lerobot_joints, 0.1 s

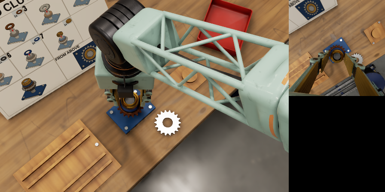R joints -3 52 71 0 57 -133, 989 58 119, 0 0 -100, -68 -73 0, 57. Torso joints 167. Camera 753 228 930, 25 -24 -94, -68 -74 1
{"j1.pos": -3.4, "j2.pos": 52.4, "j3.pos": 70.7, "j4.pos": 0.2, "j5.pos": 56.8, "j6.pos": -133.5, "grip.pos": 32, "t1.pos": 166.8}

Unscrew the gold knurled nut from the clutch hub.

{"j1.pos": -3.4, "j2.pos": 52.3, "j3.pos": 70.8, "j4.pos": 0.2, "j5.pos": 56.7, "j6.pos": -113.5, "grip.pos": 32, "t1.pos": 166.8}
